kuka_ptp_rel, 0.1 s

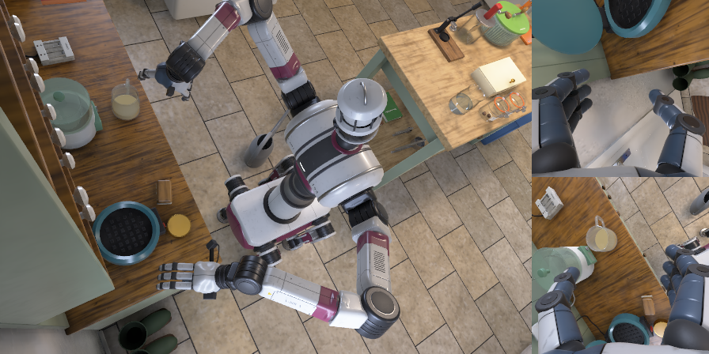R joints 156 40 46 92 111 104 63, 513 -374 308, 2 -40 -92, -86 47 -22, 116, tips 0 -67 145, 23 66 147, 0 66 147, -23 66 147. L joints 132 41 59 98 -87 -39 31, 690 153 211, 63 -34 -70, -61 34 -72, 80, tips 0 49 145, 23 -48 146, 0 -48 147, -23 -48 147. Torso joints 198. Camera 807 235 1261, -42 -21 -88, -85 45 29

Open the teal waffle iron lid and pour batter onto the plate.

R: PTP_REL {A1 -0.63, A2 0.78, A3 -0.41, A4 1.53, A5 -2.20, A6 -1.40, A7 -3.08}
R: GRIP(115.5)
L: PTP_REL {A1 -0.07, A2 0.27, A3 -0.05, A4 -0.03, A5 0.40, A6 -0.06, A7 -0.56}
L: GRIP(79.8)
